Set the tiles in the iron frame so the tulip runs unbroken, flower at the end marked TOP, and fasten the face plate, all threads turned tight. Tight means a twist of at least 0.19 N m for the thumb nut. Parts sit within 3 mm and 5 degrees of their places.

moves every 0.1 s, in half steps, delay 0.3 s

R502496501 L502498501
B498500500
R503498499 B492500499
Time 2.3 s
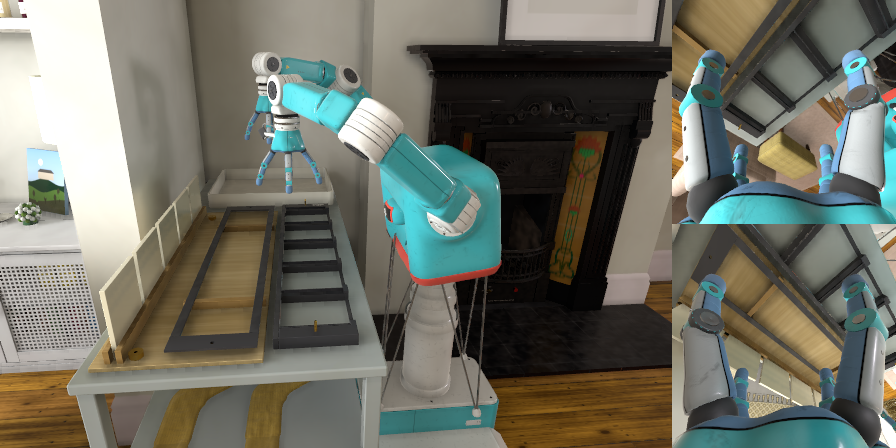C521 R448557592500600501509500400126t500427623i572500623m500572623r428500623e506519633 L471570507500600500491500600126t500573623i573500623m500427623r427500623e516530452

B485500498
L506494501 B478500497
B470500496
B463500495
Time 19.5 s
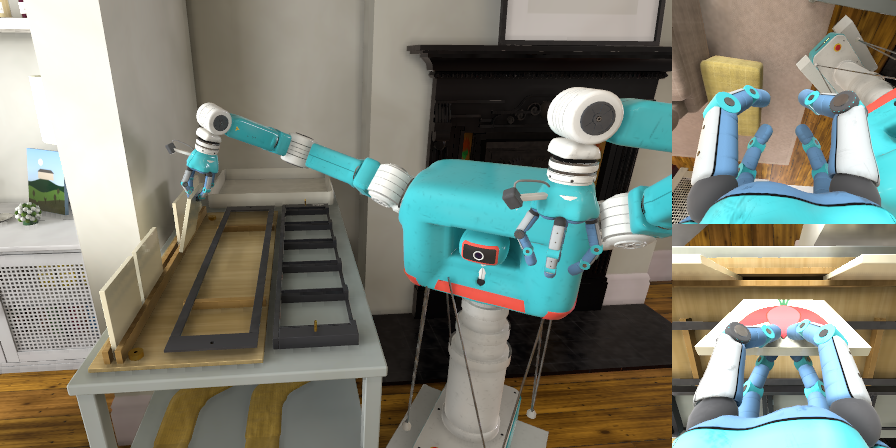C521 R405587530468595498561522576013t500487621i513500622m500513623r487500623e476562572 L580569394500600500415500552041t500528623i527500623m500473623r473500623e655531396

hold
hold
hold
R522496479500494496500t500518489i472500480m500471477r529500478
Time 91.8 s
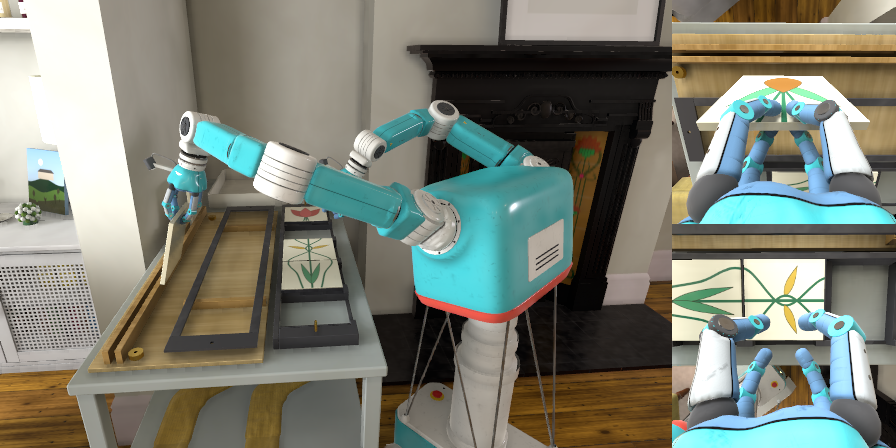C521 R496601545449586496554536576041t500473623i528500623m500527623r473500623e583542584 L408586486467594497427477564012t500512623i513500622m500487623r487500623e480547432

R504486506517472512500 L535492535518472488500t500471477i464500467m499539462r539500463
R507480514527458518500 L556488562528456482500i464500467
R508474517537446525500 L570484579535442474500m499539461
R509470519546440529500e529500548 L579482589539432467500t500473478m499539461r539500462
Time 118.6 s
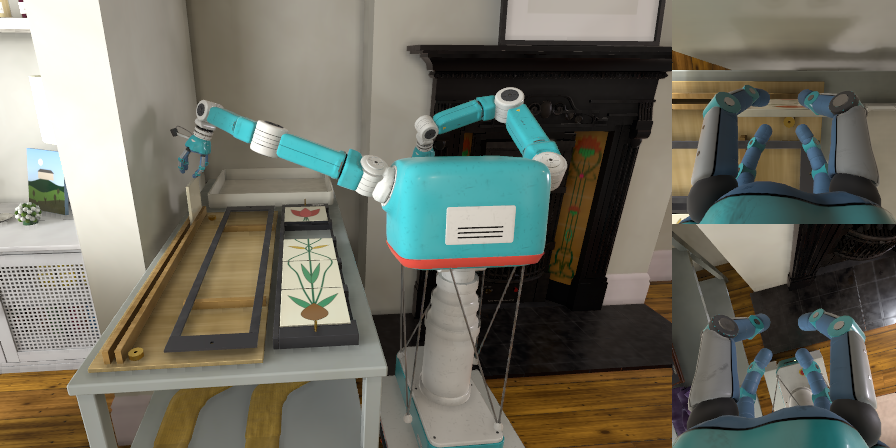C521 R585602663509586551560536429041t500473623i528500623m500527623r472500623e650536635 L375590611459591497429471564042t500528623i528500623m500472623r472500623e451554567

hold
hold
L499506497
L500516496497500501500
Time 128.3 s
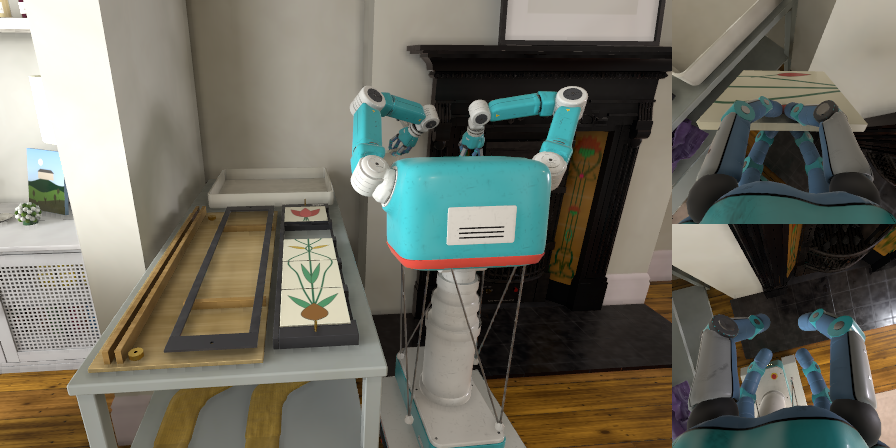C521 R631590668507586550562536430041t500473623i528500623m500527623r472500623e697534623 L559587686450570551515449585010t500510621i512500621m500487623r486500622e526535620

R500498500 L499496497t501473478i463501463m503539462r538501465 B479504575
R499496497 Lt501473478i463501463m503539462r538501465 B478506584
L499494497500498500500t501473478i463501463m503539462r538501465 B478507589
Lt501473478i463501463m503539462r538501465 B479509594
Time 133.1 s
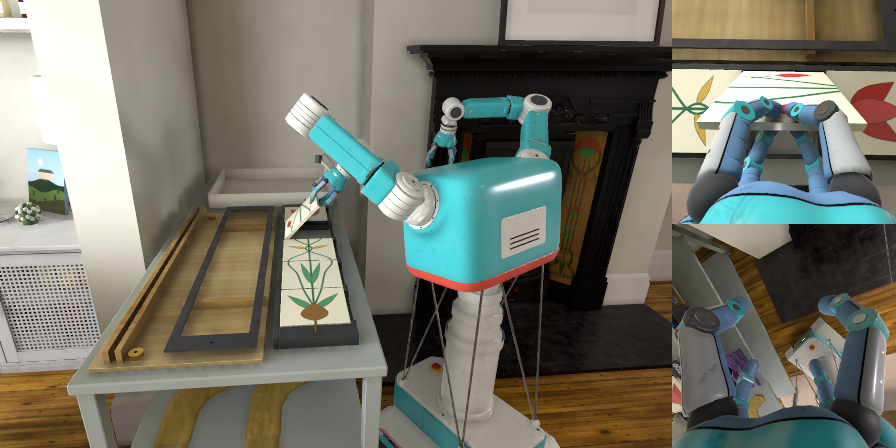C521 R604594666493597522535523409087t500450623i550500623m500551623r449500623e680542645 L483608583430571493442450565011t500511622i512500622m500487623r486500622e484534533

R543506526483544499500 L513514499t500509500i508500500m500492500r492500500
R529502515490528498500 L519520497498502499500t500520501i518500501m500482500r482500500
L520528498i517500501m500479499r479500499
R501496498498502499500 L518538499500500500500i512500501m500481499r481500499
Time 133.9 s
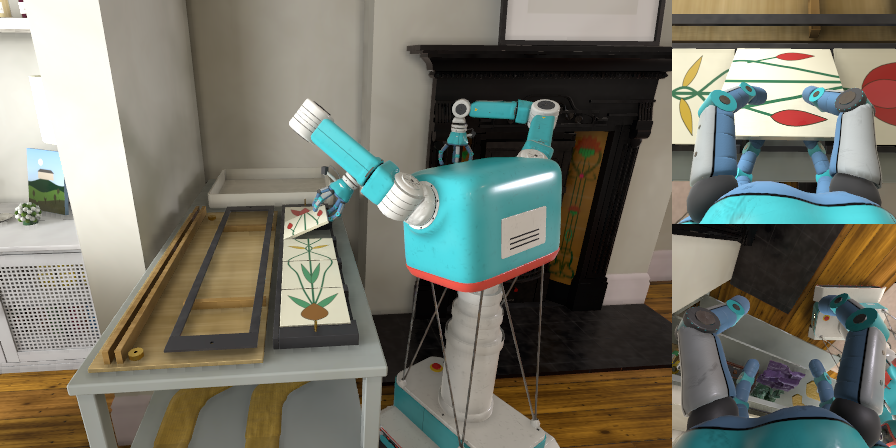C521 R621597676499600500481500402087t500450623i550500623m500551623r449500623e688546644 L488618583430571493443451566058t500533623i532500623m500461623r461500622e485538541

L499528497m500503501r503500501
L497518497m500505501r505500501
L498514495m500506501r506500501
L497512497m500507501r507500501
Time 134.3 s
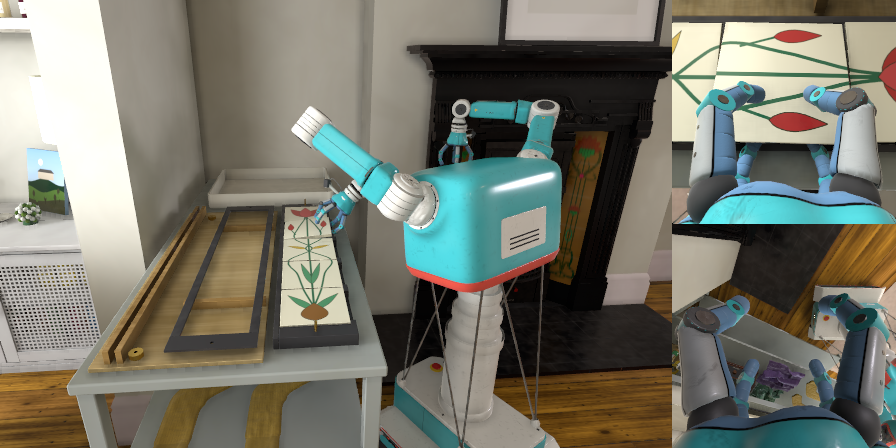C521 R621598676499600500481500402087t500450623i550500623m500551623r449500623e688546644 L490628584430571493443451566062t500534623i533500623m500458622r457500622e486543547

L499510497m500508500r507500501
L503504497m500507500r506500500
L510498498m500503500
L518490499
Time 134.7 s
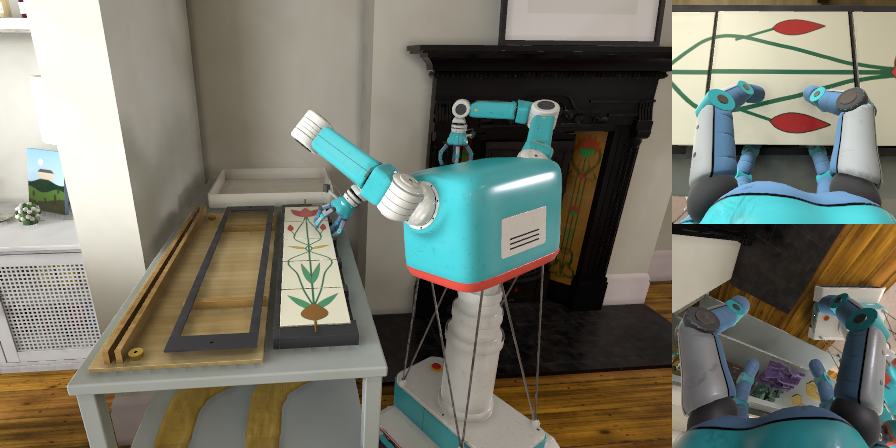C521 R621597676499600500481500402087t500450623i550500623m500551623r449500623e688546644 L489631584430571493443451566057t500534623i533500623m500463623r462500623e485546549

L524486500m500499500
L528482501
L530474502
L526464500501500498500t500496500i495500500r499500500
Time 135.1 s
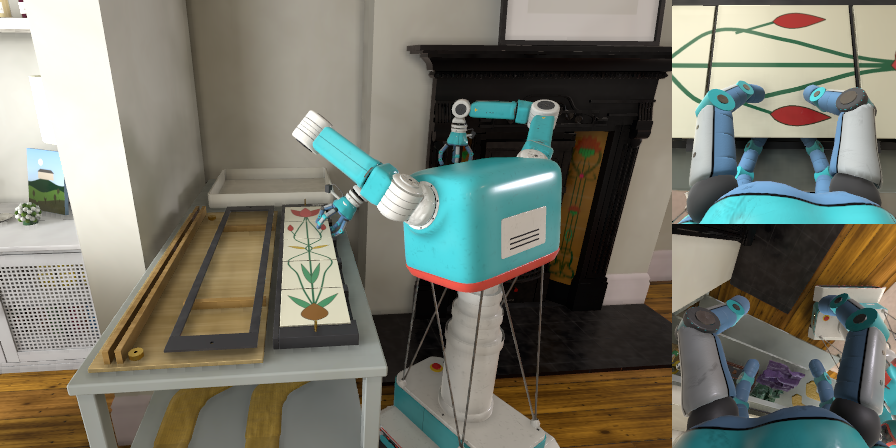C521 R621597676499600500482500402087t500450623i550500623m500551623r449500623e688546644 L492631584430571493443451566053t500534623i533500623m500467623r466500623e486546550

L518452499502500490500r499500500
L505436498501500483500t500496500e487466455
L495422496503500479500t500497499i495500499m500506499r506500499e480462437
L486420496503500479500t500486495i480500492m500522493r523500493
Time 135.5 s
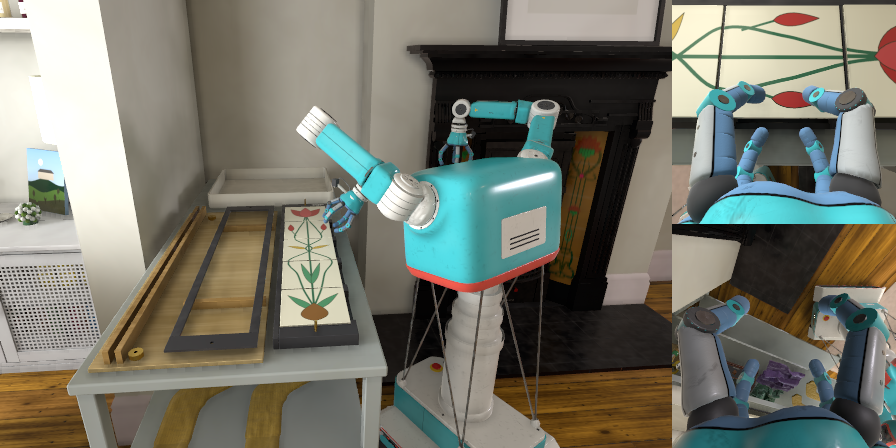C521 R621597676499600500482500402087t500450623i550500623m500551623r449500623e688546644 L497625584431572493442451566052t500532623i531500623m500466623r466500623e489543551

L480424496503500479500t500499500i499500500m500504500r504500500
L477438497501500483500t500498500i497500500m500503500r503500500
L483456495500500489500t500506503i509500504m500494503r494500503
L491476496501500494500i506500502
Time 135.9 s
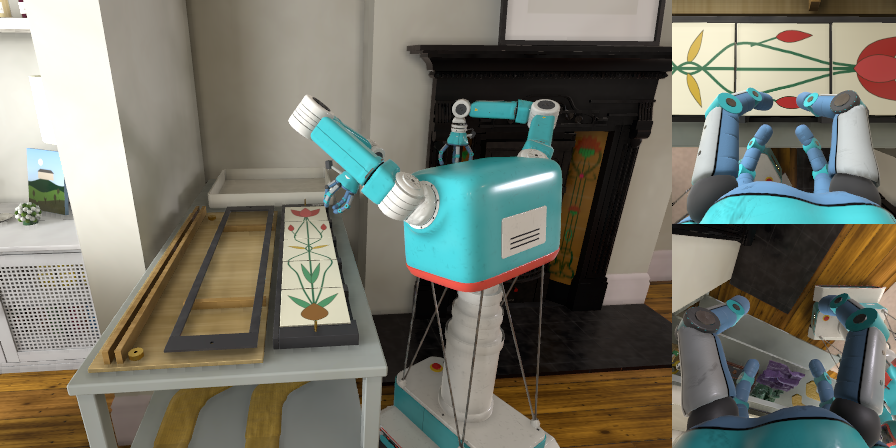C521 R621597676499600500481500402087t500450623i550500623m500551623r449500623e688546644 L496610584443582494436460565031t500522620i519500620m500478620r478500620e485535537

hold
L500496500
hold
Lm500499500
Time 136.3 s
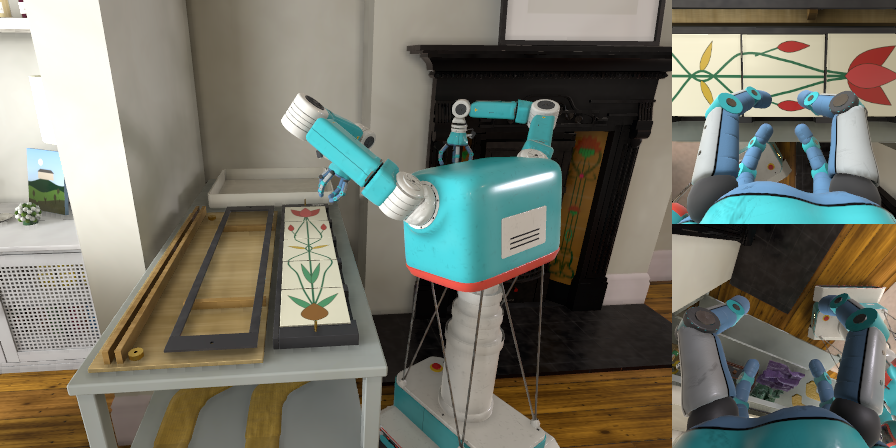C521 R621597676499600500482500402087t500450623i550500623m500551623r449500623e688546644 L492602584450586495433464565040t500527623i526500623m500474623r473500623e482533528

hold
hold
R502496496
L502500496
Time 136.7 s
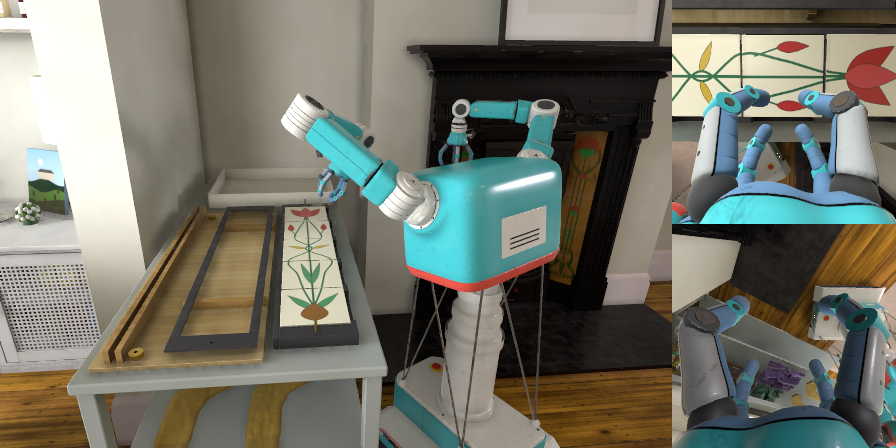C521 R621597676499600500482500402087t500450623i550500623m500551623r449500623e688546644 L492602584449586495433464565041t500528623i527500623m500473623r473500623e482533528

R500496496
L501498498
hold
B500500501
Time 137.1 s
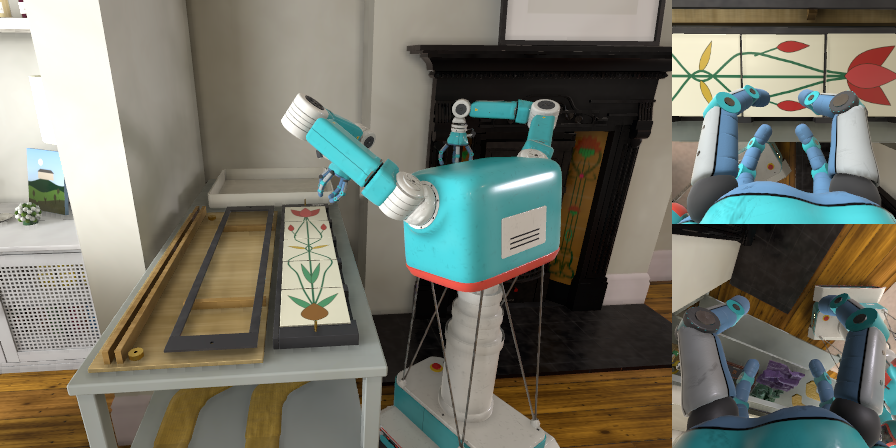C521 R621597675499600500481500402087t500450623i550500623m500551623r449500623e688546644 L493602584449586495433464565042t500528623i527500623m500472623r473500623e482533528

B496500510
B491500526
L503494493500498500500 B486500547
R497496497 L501496494 B481500561
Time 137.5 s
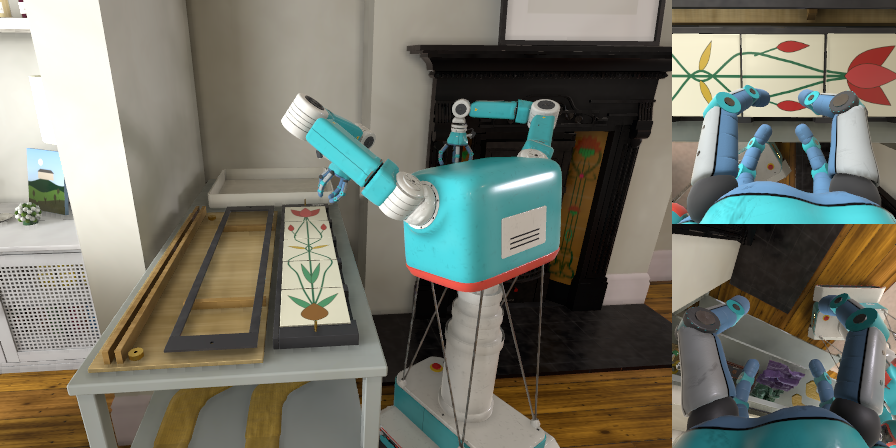C521 R621597675499600500482500402087t500450623i550500623m500551623r449500623e688546644 L493603584449586495433464565042t500528623i527500623m500472623r473500623e482533528

L500498496 B479502568
B480504569
L501498498 B482506567
B486509558
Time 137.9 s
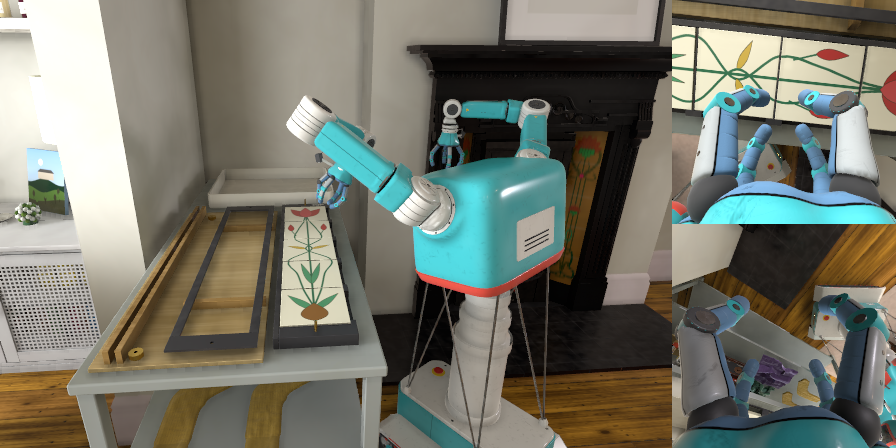C521 R609597671499600500493500400087t500450623i550500623m500551623r449500623e681546647 L493602565451586488425465556042t500528623i527500623m500472623r473500623e487533512

B492510547
B496511542
B499513543
B502514549
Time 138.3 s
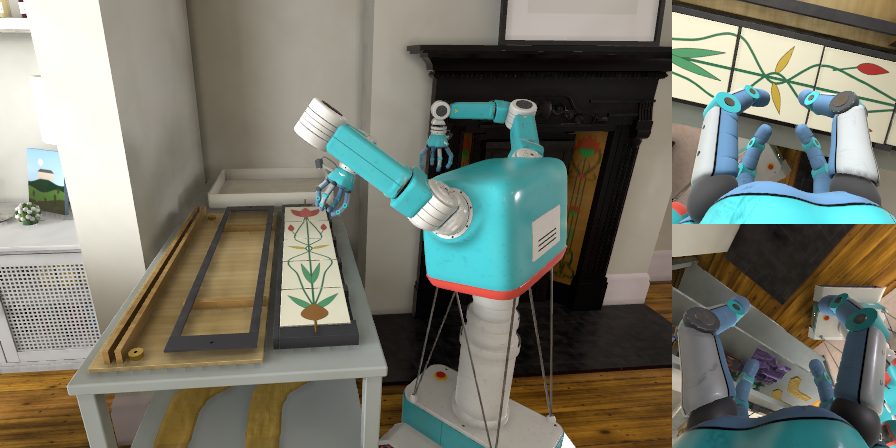C521 R598599669500600499503499400087t500450623i550500623m500551623r449500623e673546650 L493603552452586483420465549042t500528623i527500623m500472623r473500623e495533493

B505516554
B508519554
B513523541
B517526535
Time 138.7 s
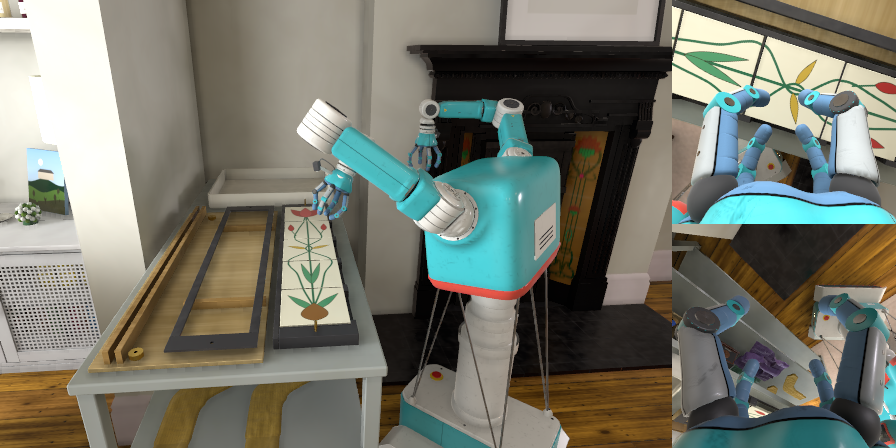C521 R583597667499600500513500401087t500450623i550500623m500551623r449500623e664546656 L491602540454586478415464540042t500528623i527500623m500472623r473500623e498533485

B520528547
B521531551
B522534552
B523537554
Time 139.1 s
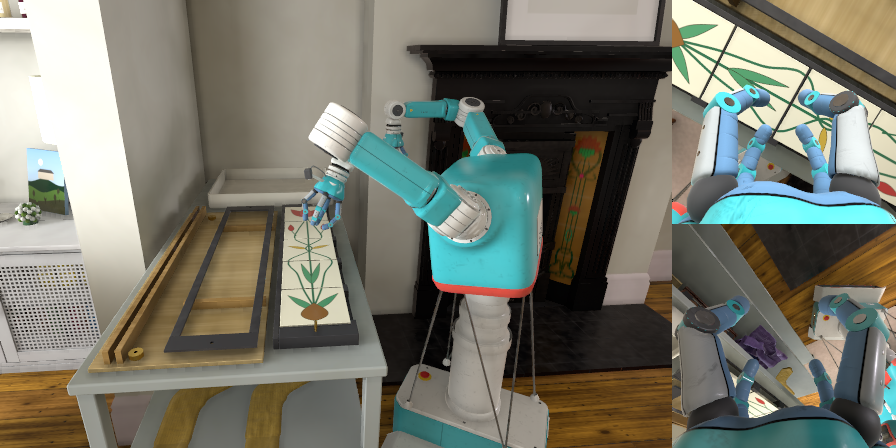C521 R550598664499600500533500406087t500450623i550500623m500551623r449500623e629546669 L485602520459586469409465521042t500528623i527500623m500472623r473500623e503533468

R500496496 B523540555
B522544549
B521545551
R500500500 L498498499 B520546549
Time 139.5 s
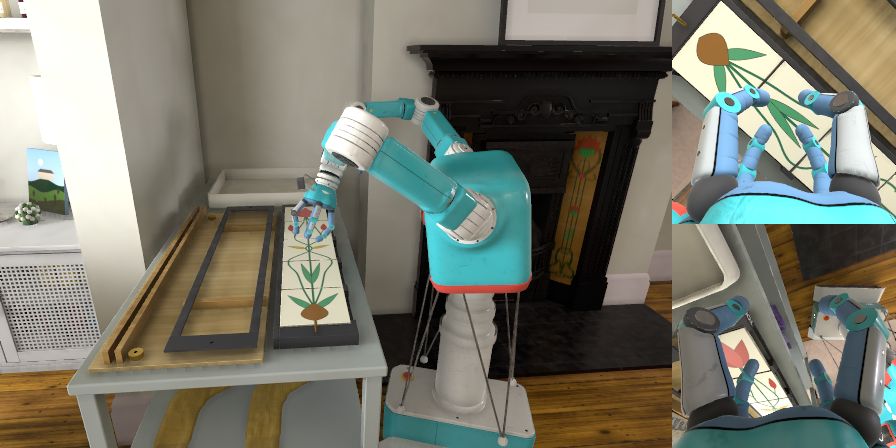C521 R512596652499600500554501416087t500450623i550500623m500551623r449500623e586546676 L483602497467586461407464500042t500528623i527500623m500472623r473500623e511534452

B518548538
B515551530
B512553523
B508554512
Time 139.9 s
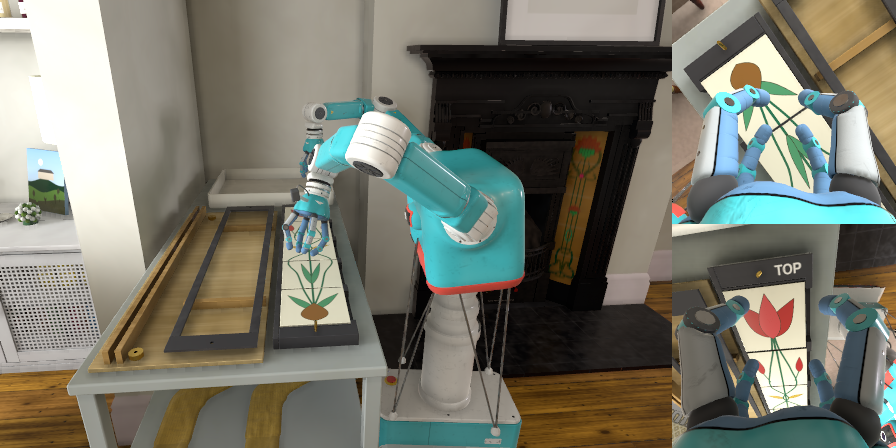C521 R478597634500600500570500429087t500450623i550500623m500551623r449500623e544546672 L480602477476586455409465481042t500528623i527500623m500472623r473500623e518534438

R504496502 L502496501 B504556501
B501557490
hold
R505496504 L503496503
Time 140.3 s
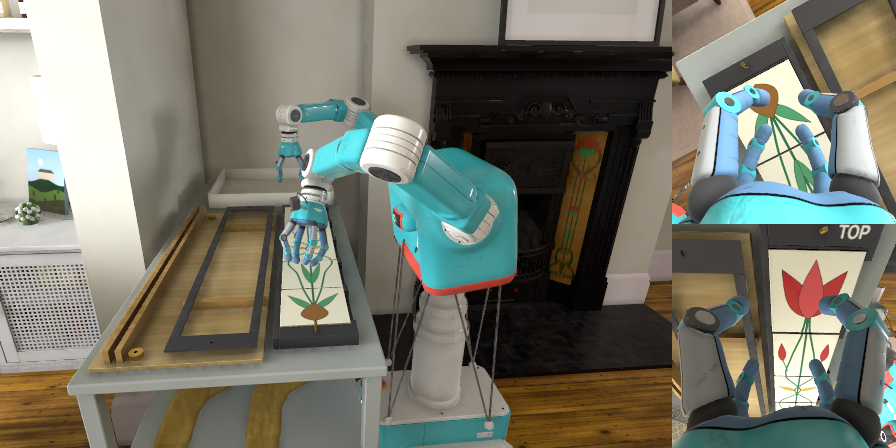C521 R459598621500600500578500438087t500450623i550500623m500551623r449500623e518546666 L481603465482586453412465470042t500528623i527500623m500472623r473500623e524534430

hold
R501496494
R500498496
hold
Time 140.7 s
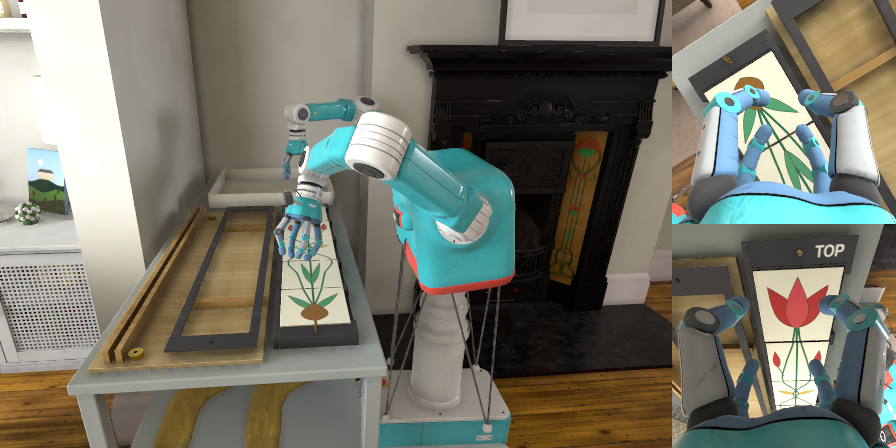C521 R466597629499600499574500433087t500450623i550500623m500551623r449500623e527546669 L477602472479586454410464476042t500528623i527500623m500472623r473500623e518534433

hold
hold
hold
hold
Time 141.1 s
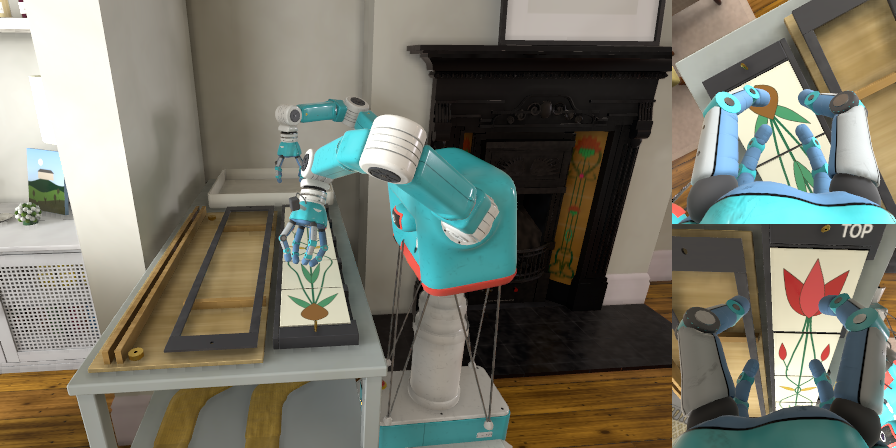C521 R460598622500600500578500437087t500450623i550500623m500551623r449500623e518546665 L480603466481586453411465471042t500528623i527500623m500472623r473500623e524534430

R480508502 L486504483506494501500t500508500i508500500m500492500r491500500 B501500499
R457518509 L468510468515490500500t500516500i517500500m500484500r483500500
R434532517 L444520454522484499500t500521500i522500500m500478500r478500500
R412540512 L434526436527478499500
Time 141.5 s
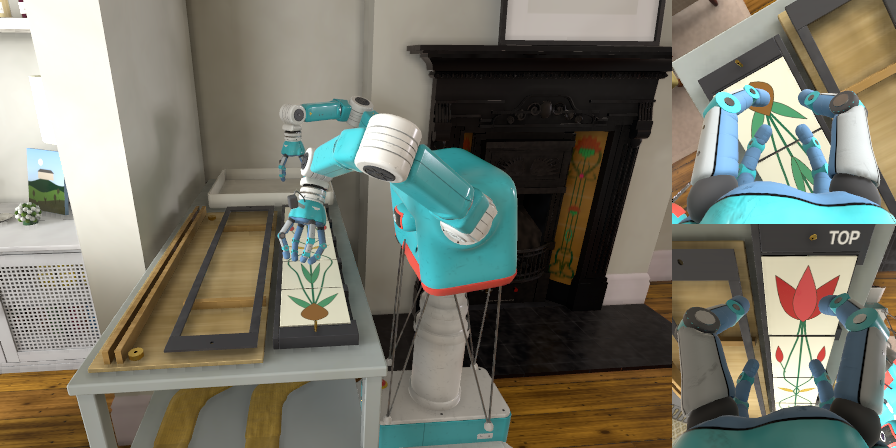C521 R462597623499600500577500436087t500450623i550500623m500551623r449500623e522546667 L479602467481586453411465472043t500528623i528500623m500472623r473500623e522534431

R398544510500498500500 L432526422529474499500m500490500
R390550511 L426526420529474498500
R392550512502498501500 L424528419530472496500
R401544511501498503500 L425528421530472496500
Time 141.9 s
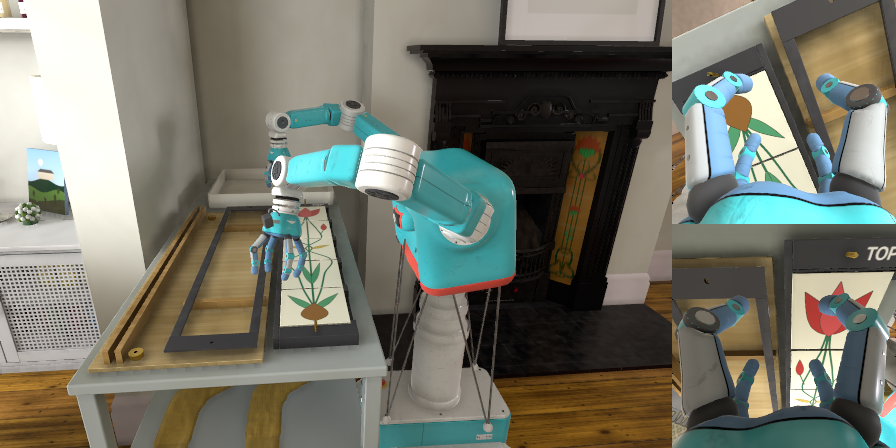C521 R447605628500600500576500435087t500450623i550500623m500551623r449500623e514549662 L466608457486593467415472455084t500549624i548500623m500451623r452500623e521541424

R422534509 L428526425527472494500
R444524508 L434524432525474493500
R472510505 L447518446519480495500
L463510460512486497500
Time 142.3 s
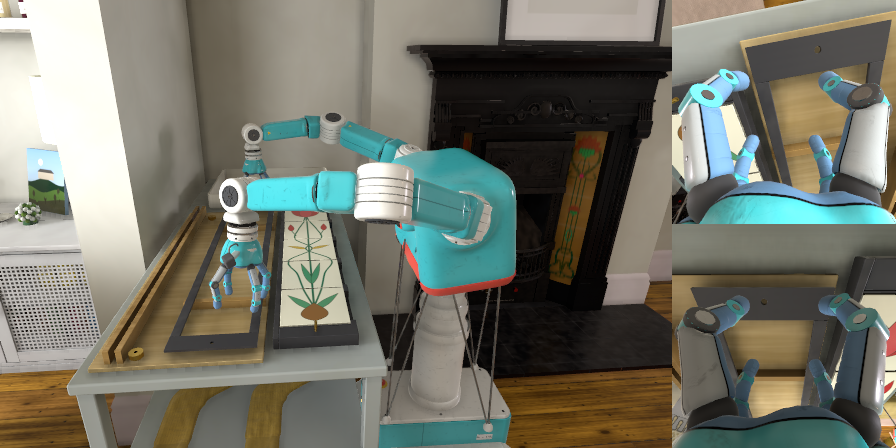C521 R425616631500600500577500436087t500450623i550500623m500551623r449500623e497558647 L449615440495599487426487433087t500550623i550500623m500449623r450500623e520550419

L481502479507492499500
R502496501500498500500
hold
R502498501500500500500
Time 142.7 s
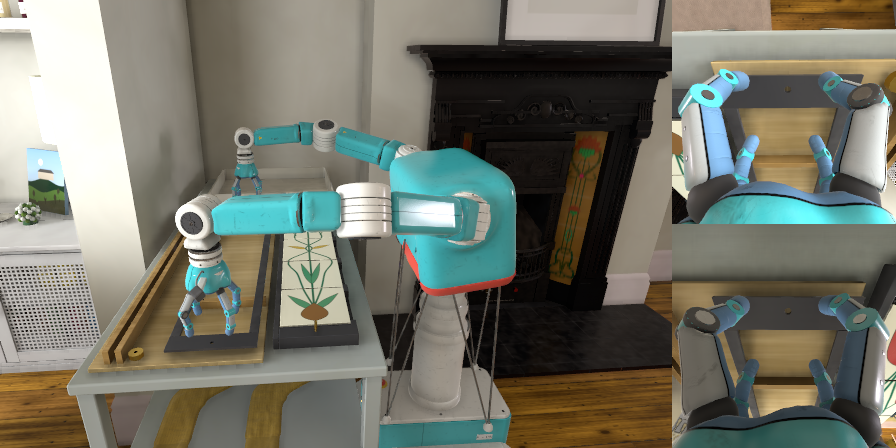C521 R419619632500600500577500436087t500450623i550500623m500551623r449500623e492563639 L439619430500600500436500423087t500550623i551500623m500449623r450500623e512559423

hold
hold
R504504502 L501506498498500499500
R505514504 L501516498
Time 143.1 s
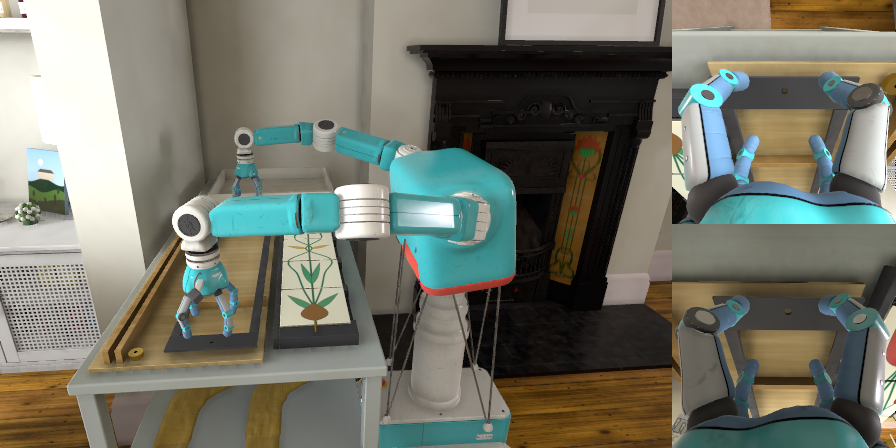C521 R419619632500600500577500436087t500450623i550500623m500551623r449500623e491563639 L439619429500600500436500423087t500550623i551500623m500449623r450500623e511560424

R506526507500502500500 L501524498
R506532507 L501528498498500499500
R507530505 L501530498
R504528502 L503528499e497508501
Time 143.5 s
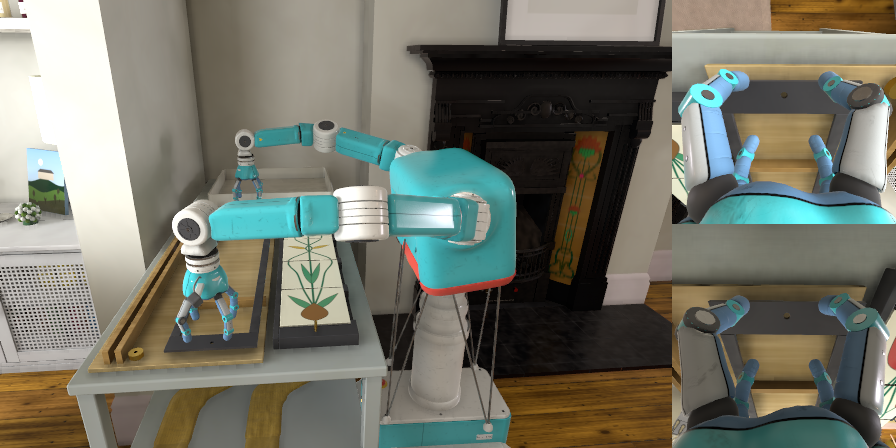C521 R420622633500600500577500436087t500450623i550500623m500551623r449500623e492564640 L439622429500600500436500423087t500550623i551500623m500449623r450500623e511561424

R501522498e497506497 L503520499e499502502
R501514498t500504500i496500500m500496500r504500500 L503512499t500495500i496500500m500504500r504500500
R502504501t500505500i495500500m500495500r505500500 L502506501i495500500r505500500
R502502501500502500500i495500500m500495500r505500500 L502500501500502500500t500495500i495500500m500505500r505500500
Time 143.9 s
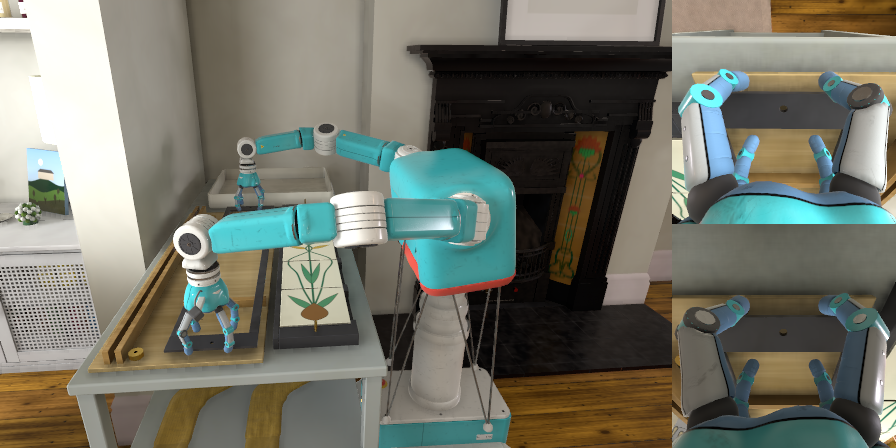C521 R421629633500600500577500436087t500450623i550500623m500551623r449500623e492567642 L439629429501600499436500423087t500550623i551500623m500449623r450500623e510563424

Rt500503500i495500500m500495500r505500500 Li495500500m500505500r505500500
R503496499502498501500t500504500i495500500m500495500r505500500 L503496499500498500500t500496500i495500500m500505500r505500500
Rt500504500i495500500m500495500r505500500 Lt500496500i495500500m500505500r505500500
R502496501500500500500t500505500i495500500m500495500r505500500 Lt500495500i495500500m500505500r505500500
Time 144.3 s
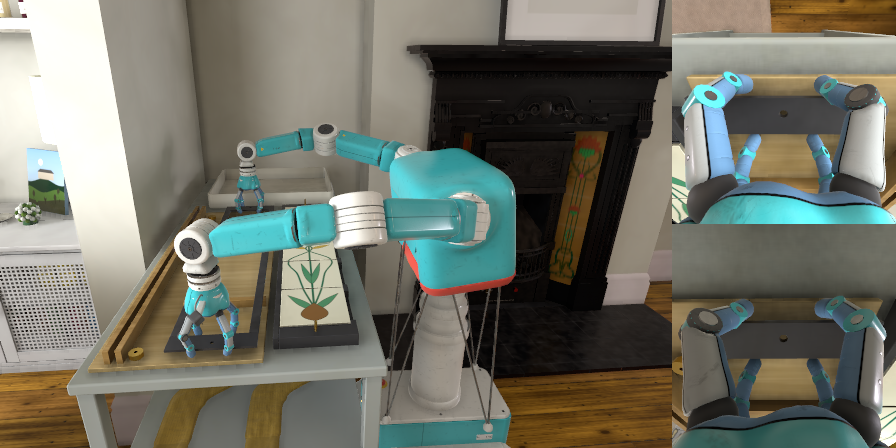C521 R420631634500600500576500435078t500454623i546500623m500546623r454500623e492567642 L439630429501600499436500423078t500545623i546500623m500453623r454500623e510564424

Rt500505500i495500500m500495500r505500500 Lt500495500i495500500m500505500r505500500
Rt500505500i495500500m500495500r500500499 Lt500495500i495500500m500505500r499500500
Rt500505500i499500500m500501500r499500500 Lt500495500i495500500m500500499r499500500
Rt500507498i490500498m500490498r511500498 Lt500493498i491500498m500510498r510500498
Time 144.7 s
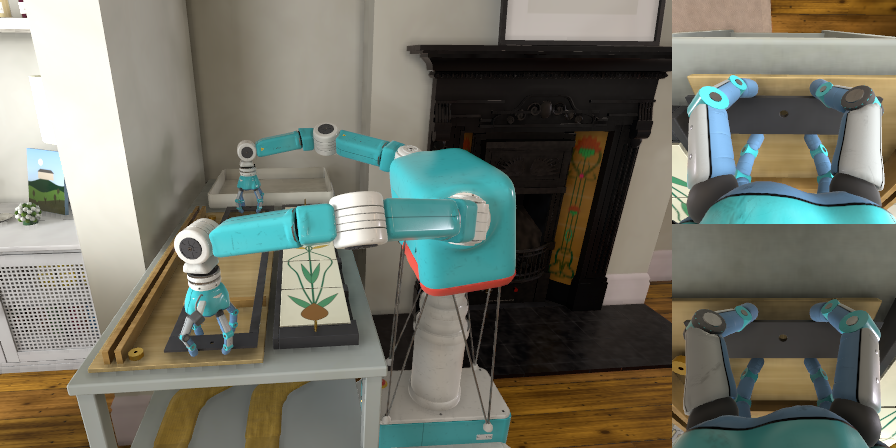C521 R421631633500600501577500436068t500459623i540500623m500541623r459500623e492567642 L439630429501600499437500423068t500540624i540500623m500458623r458500623e510564424

Rt500520494i471500490m500470490r532500490 Lt500480493i472500490m500530490r532500490
Rt500531486i456500477m500454477r546500477 Lt500469486i458500478m500546478r546500478
Rt500533484i455500474m500453474r548500473 Lt500467483i455500473m500548473r548500473
Rr546500474 Li456500474m500547474r547500474
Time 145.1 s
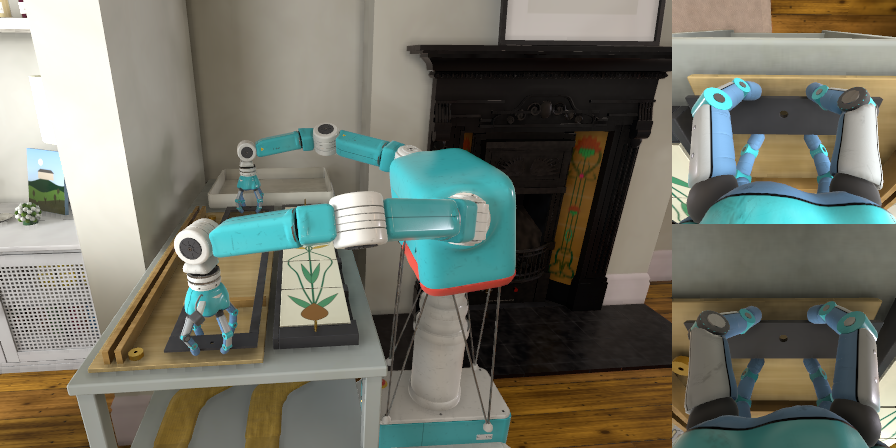C521 R421631633500600501577500436063t500463623i537500623m500539623r460500623e492567642 L439630429501600499437500423063t500536623i537500623m500460623r460500623e510564424

R502494501 L500494500t500468484m500546474r546500475
L500492500i457500475
hold
hold
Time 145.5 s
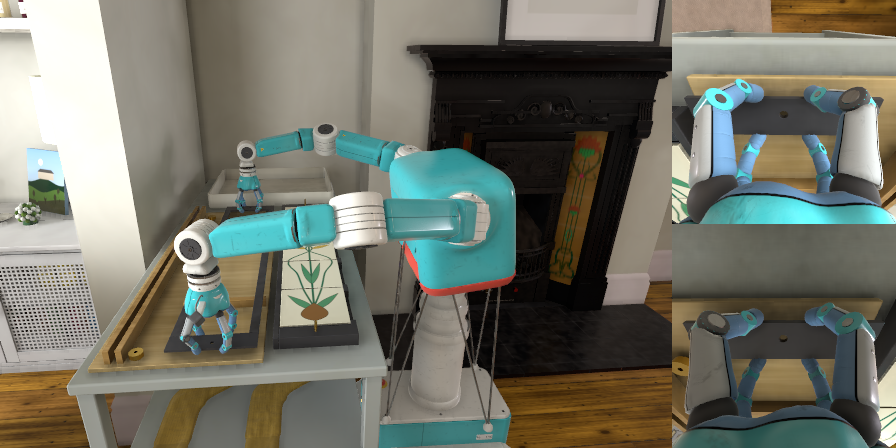C521 R421631633500600501577500436058t500465622i535500622m500537622r463500622e492567642 L439630429501600499437500423058t500534622i535500622m500462622r462500622e510564424

R502486501 L502486501
R502478501 L504478500
R505466502 L508466501
R516456503 L516458503
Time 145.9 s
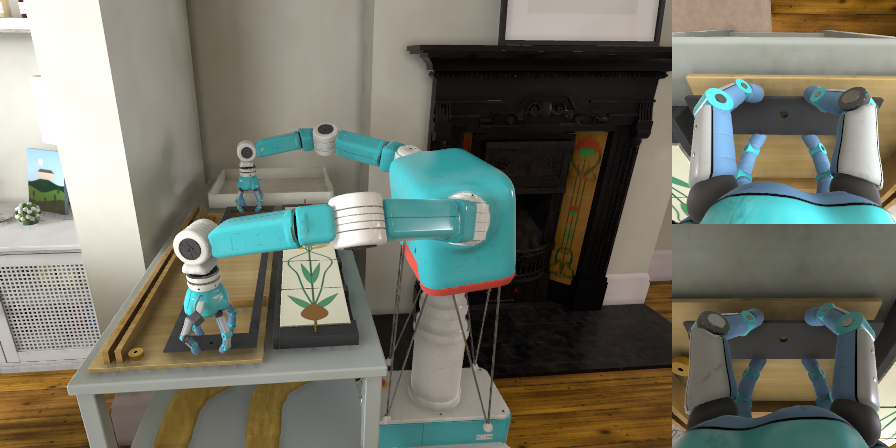C521 R420631633500600501576500436058t500465622i535500622m500537622r463500622e492567642 L438630429501600499437500423058t500534622i535500622m500462622r462500622e510564424

R534450508 L534450508
R552450512 L552450512
R573452517 L572454516
R585458520 L586460518
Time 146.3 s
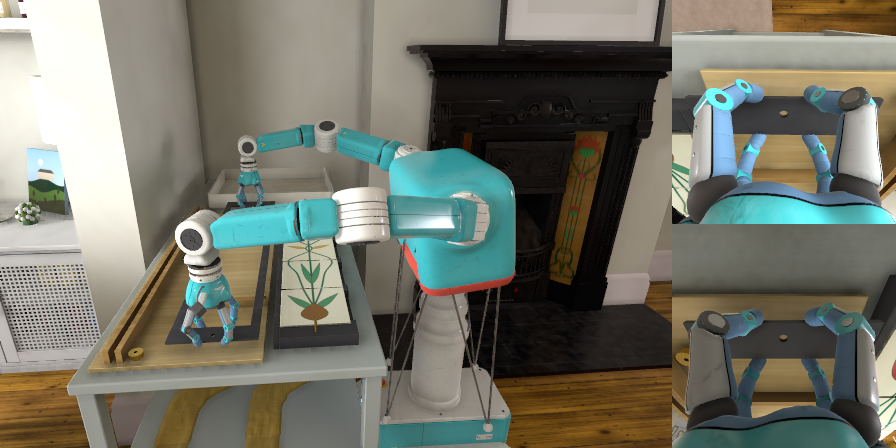C521 R422625634500600501577500436058t500465622i535500622m500537622r463500622e493564643 L440625429501600499437500423058t500534622i535500622m500462623r462500622e511561423

R591464522 L593464521
R594468524 L595468522
R596474525 L596474520
R594478524 L596478520i457499475m499546475r546499475
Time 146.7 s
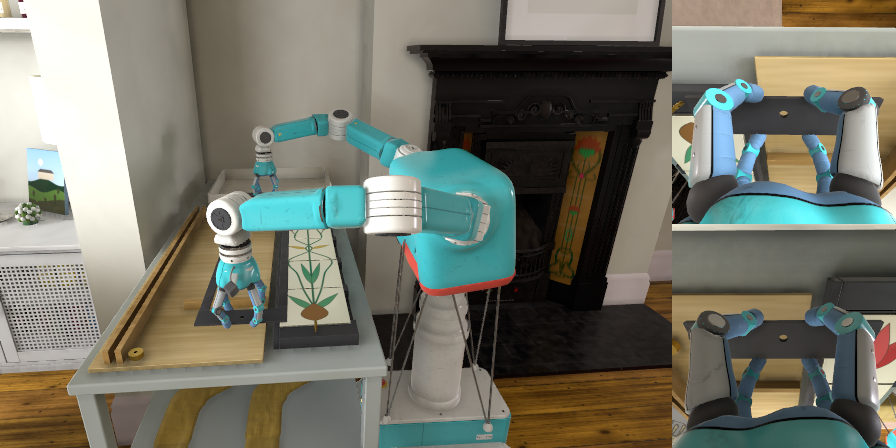C521 R438617638500600500577500436058t500465622i535500622m500537622r463500622e505556656 L456617433501600499437500423058t500534622i535500622m500462622r462500622e523554414

R593484523 L594484519i457499475m499546475r546499475
R586488522 L588490519i457499475m499546475r546499475
R569492517 L570494515t500469485i457499475m498546475r546499475e545498482
R549494513 L551494509i457499475m498546475r546499475e531498489
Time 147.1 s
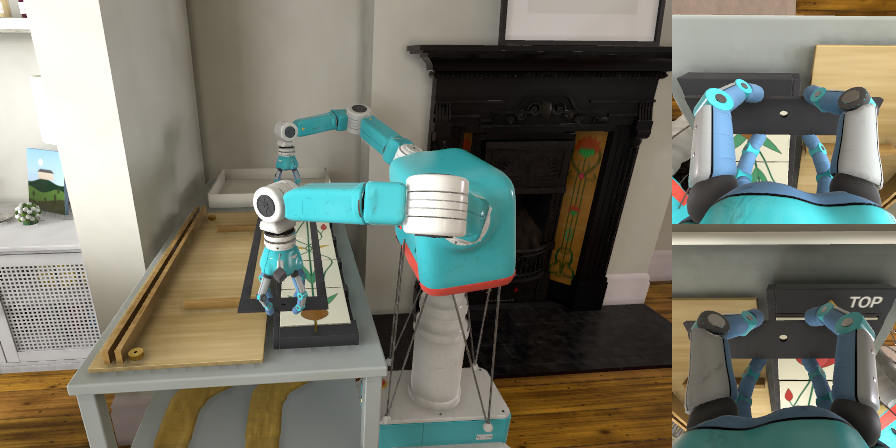C521 R458614642500600500577500436058t500465622i535500622m500537622r462500622e522553670 L476613438500600499437499423058t500534622i535500622m500462623r462500622e538551406

R527494508 L526494505i457498475m498546475r546498475e515500496
Li457498475m498546475r546498475e503500499
Ri456501474m499455474r546501474 L501492498i457498475m498546475r546498475
Ri456501474m499455474r546501474 Li457498475m498546474r546498475
